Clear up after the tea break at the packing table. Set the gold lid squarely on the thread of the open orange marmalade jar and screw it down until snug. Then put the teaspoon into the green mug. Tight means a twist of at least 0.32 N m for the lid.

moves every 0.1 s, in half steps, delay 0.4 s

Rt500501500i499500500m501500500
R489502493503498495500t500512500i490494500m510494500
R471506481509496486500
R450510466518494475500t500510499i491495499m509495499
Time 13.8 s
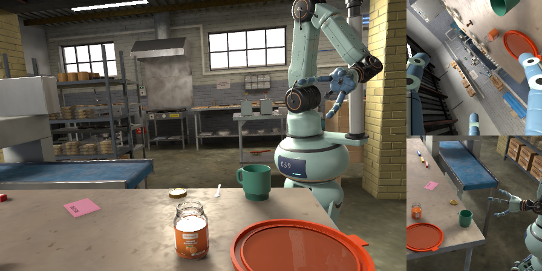C509 R594505456418525449557538427142t500418647i571541647m429541647e612423534

R432516454524490466500t500507499i491495499m509495499
R422518446524488464500t500506500i492495500m508495500
R418516443524486466500t500505500i496497500m504497500
R418516443521484470500i499499500m501499500
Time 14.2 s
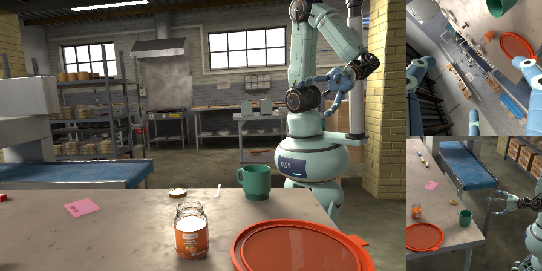C509 R590506453421533449561538430126t500429647i561535647m439535647e610423536

R417518442520484474500t500505501i486492500m514492500
R415518440517486477500t500501500i498499500m502499500
R415518440515486481500t500504500i493497500m507497500
R415518440514486485500t500501500i505504500m494503500
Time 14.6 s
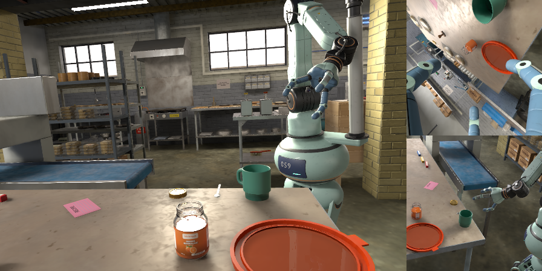C509 R574511441436560451575533442109t500436647i554531647m446531647e605422542

R415520440511486486500
R415522440511486488500t500499500
R415522442510486492500
R415522442507486495500i501500500
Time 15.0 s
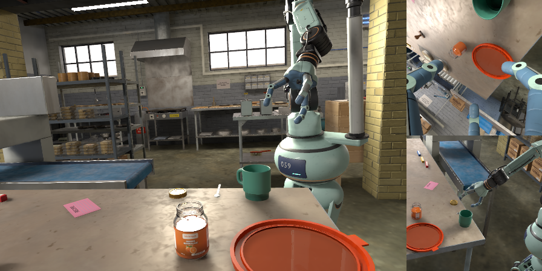C509 R556515429452575455585527455097t500440647i547528647m453527647e602424534

R417522442507486497500m500501500
R417526442507486497500
R420528443506488499500
R420532443503488503500
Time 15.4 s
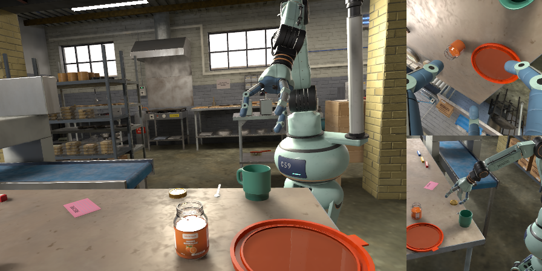C509 R538520416463583457591523466104t500439647i551530647m448530647e592431518

R420534443503488505500
R422540444503488505500
R424548446501490504500
R431556450499494504500
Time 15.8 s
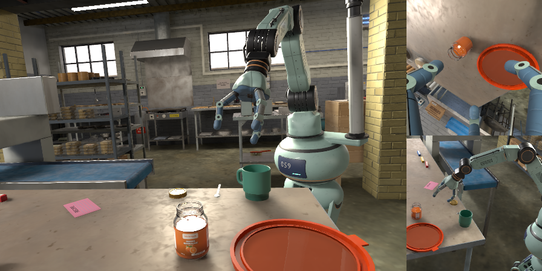C509 R518527402469585458595523478104t500440647i552530647m448530647e578446501

R440564456
R456564466
R474556478498500502500
R488536489
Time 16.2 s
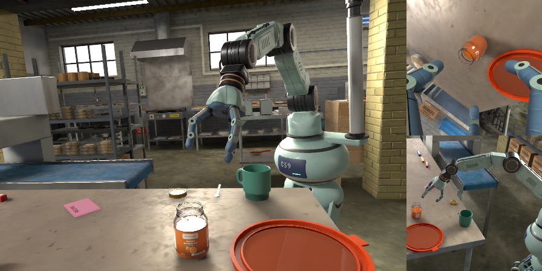C509 R501537391470586458595526485105t500439647i552530647m448530647e567465489

R497516497
hold
hold
R499510496
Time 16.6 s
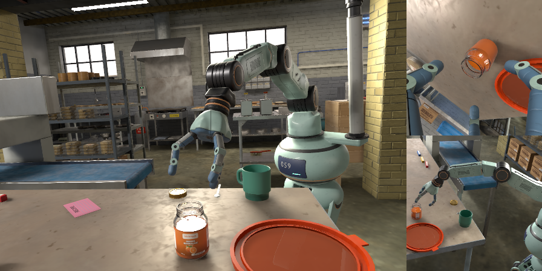C509 R495548386470585457595526485105t500439647i552530647m448530647e563478484

R494526488500500502500
R490546481
R486560479498500502500
R484568478
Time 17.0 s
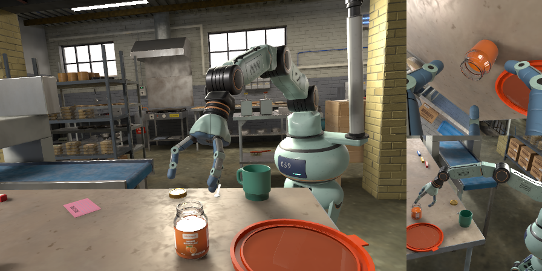C509 R495549385470585457595526485105t500439647i552530647m448530647e562480483

R485568482
R490554488
R496536491
R499518496
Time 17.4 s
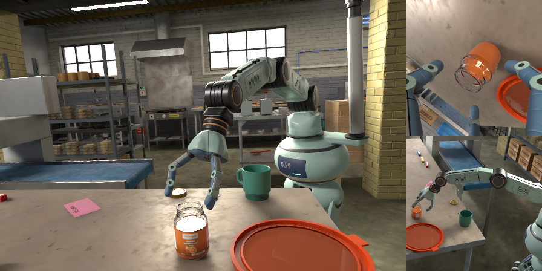C509 R492559382469584456595527485105t500439647i552530647m448530647e561489480

hold
hold
Rt500506500i496497500m504497500
Rt500512500i490494500m510494500
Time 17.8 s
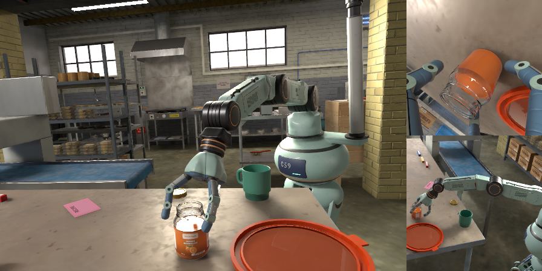C509 R491570379469584456595527485105t500439647i552530647m448530647e559503478

hold
Rt500508500i492495500m509495500
Ri496498500m504498500
Rt500494500i499500500m501500500
Rt500500499i493496499m507496499
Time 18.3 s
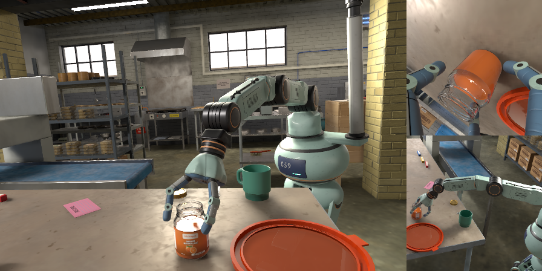C509 R491570379469584456595527485095t500445647i548528647m452528647e559504478

Rt500500499i499500500m500499500
Rt500506499i496498499m504497499
Rt500508500i494496499m506496499
Rt500503501i502501500m499501500
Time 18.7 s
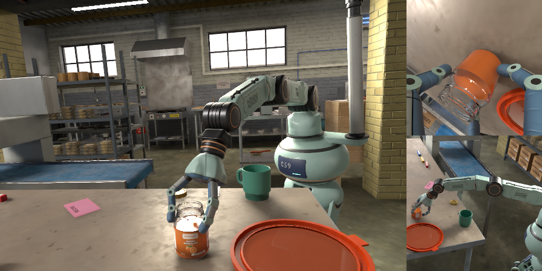C509 R491570379469584456595527485080t500451647i541524647m459524647e559504478

R504500509
R511500523m497502500
R522500538
R528500549
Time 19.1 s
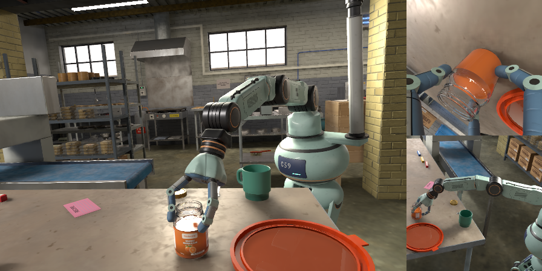C509 R491570379469584456595527485073t500454646i537522646m462522646e559504478

R533498556500500500500
R534500559m501499500
R534502559
R534502559
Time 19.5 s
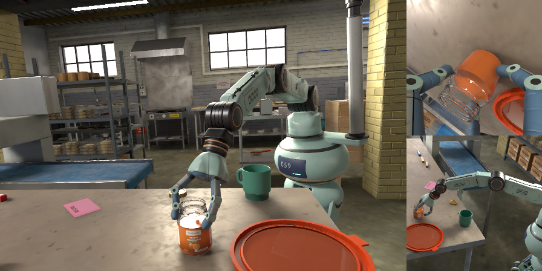C509 R493570383469584456595527485077t500454647i540523647m459524646e560492480

R534500559
R534500557
R533502556t500500499
R529502552
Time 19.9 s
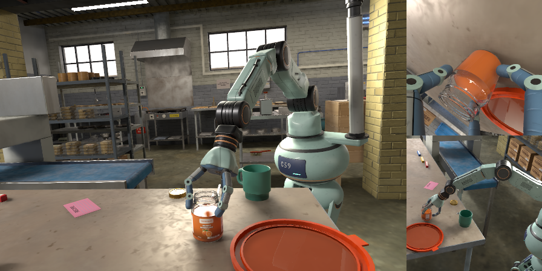C509 R500570396468584455595528485077t500454647i540523647m459524646e563474486

R522500540
R516500528
R509500514
hold
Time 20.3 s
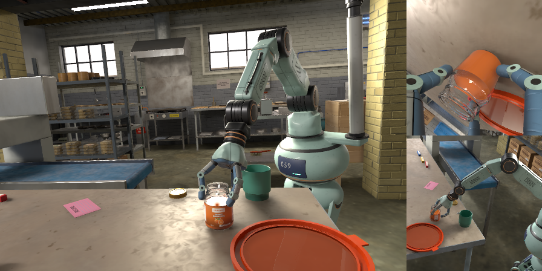C509 R508570408469584455595527485077t500454647i540523647m459524646e566462492

hold
hold
hold
Rt500488500i510506500m490506500
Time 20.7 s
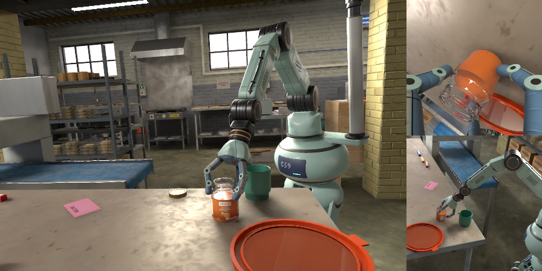C509 R511570415469584455595527485077t500454646i540523647m460523646e567458495

hold
hold
hold
hold
hold
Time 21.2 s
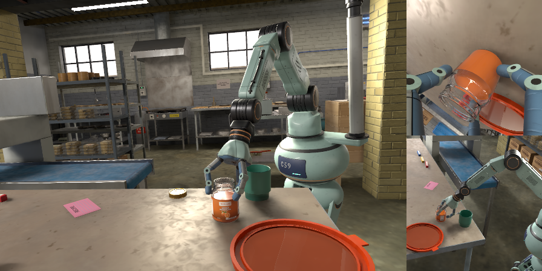C509 R511570415469584455595527485081t500452646i542524647m458524647e567458495

R500494502
R502480502
R503460505
R507442508502500498500
R508432512505500495500
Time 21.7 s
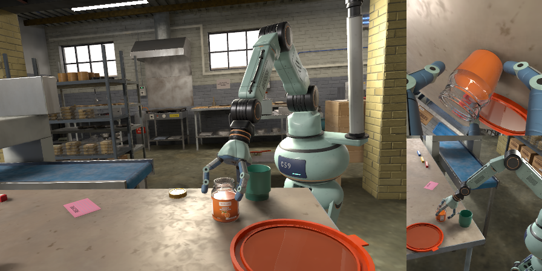C509 R511570415469584455595527485099t500442646i550529647m450529647e567458495

R509428514510500492500
R509438514512500492500
R510454510510500494500
R507474506
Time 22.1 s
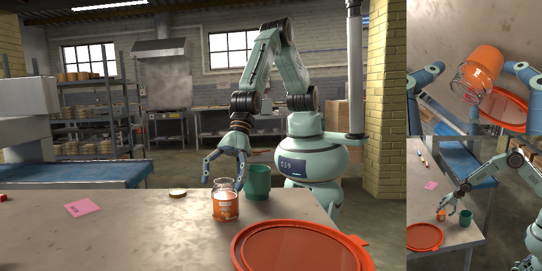C509 R512562416469584456595527485100t500442646i550529647m450529647e570453498

R502490502502500498500
hold
hold
hold
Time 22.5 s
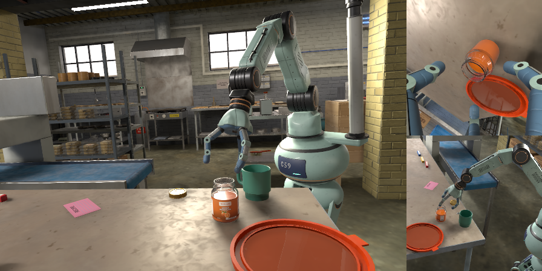C509 R514548419474589462596523487100t500442646i550529647m450529647e573446504

R487500513503502495500t500513500i490494500m510494500
R471500528508506492500
R453500545511508486500t500506500i495497500m505497500
R440502558514510485500t500508500i488493499m512493499
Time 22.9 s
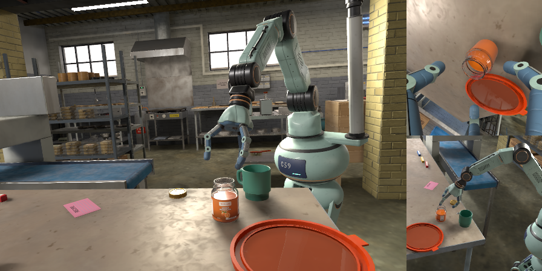C509 R514547419474589463596523487100t500442646i550529647m450529647e573446504

R432504567516512485500t500502500i497498500m503498500
R430508566513514487500t500512498i486491497m514491497
R428512568513514487500t500499500i502501500m498501500
R428518568513514487500t500497501
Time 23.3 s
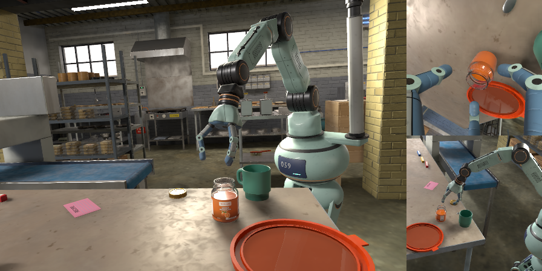C509 R507547427479593470597516484080t500453646i542524647m458524647e570448505

R428526564513514489500
R432534559513514489500
R437548552515512487500
R448560540517508487500
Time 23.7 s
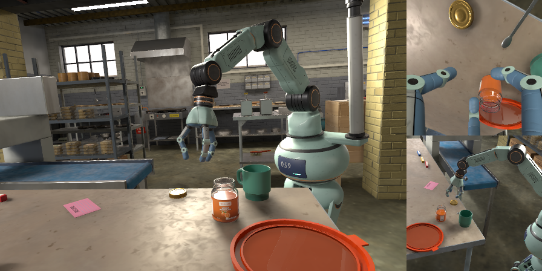C509 R490550444488598483596507474067t500457646i536521646m464520646e558455507

R467558521516504491500
R482546508512500492500
R494524501507500497500
R498508500
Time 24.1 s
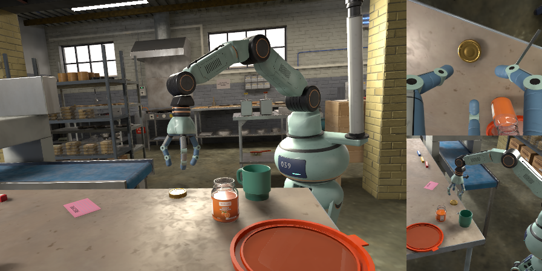C509 R478558454496600492594502467073t500455647i538522646m462522646e549465507

R500500498500500500500
hold
R500500500
R500500500
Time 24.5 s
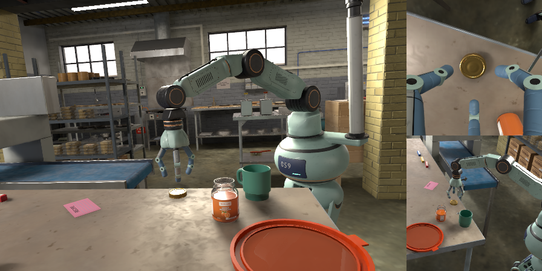C509 R474566457500600500594500466073t500455647i538522646m462522646e543478504

R500512502
R497526503
R497544503
R498554502
R498548502
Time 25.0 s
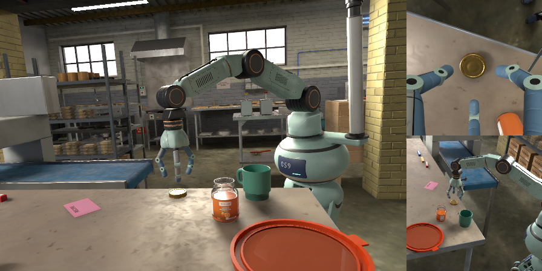C509 R474567456500600500594500466073t500455647i538522646m462522646e542478504

R500536500
R500526500
R500518500
R500510500
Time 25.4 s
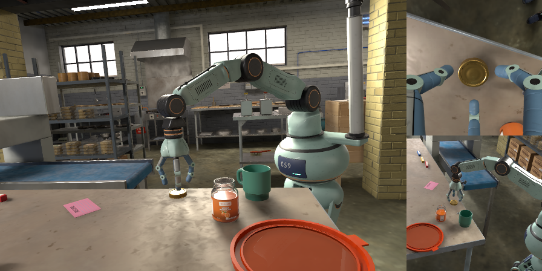C509 R474576457500600500594500466073t500455647i538522646m462522646e540484503

hold
hold
Rt500505499i496498500m504498500
hold
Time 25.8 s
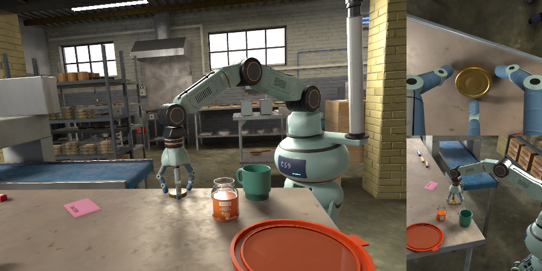C509 R474581457500600500594500466073t500455647i538522646m462522646e540486503

Rt500505500i496498500m504498500
Rt500504500i496498500m504498500
Rt500504500i496498500m504498500
Rt500505500i496498500m504498500
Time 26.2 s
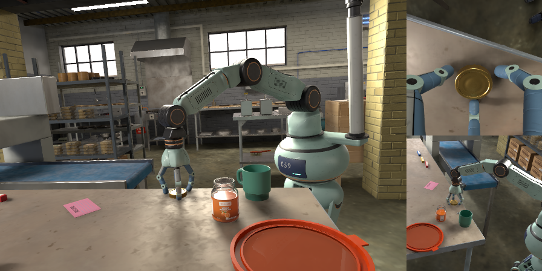C509 R474582457500600500594500466069t500457646i537521646m463521646e540486503

Rt500504500i496498500m504498500
Rt500505499i493496499m507496499
Rt500518494i477486491m523486491
Rt500530487i464478479m536478479
